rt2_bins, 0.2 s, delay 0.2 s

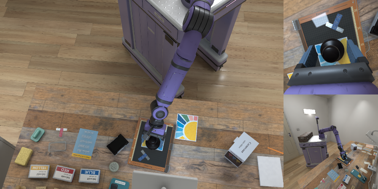R 693 -767 55, 30 -46 -84, -83 -55 0, 80. Camera 1048 -1028 1417, -39 25 -89, 61 79 -5

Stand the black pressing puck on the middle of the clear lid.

0 123 136 146 128 128 128 38
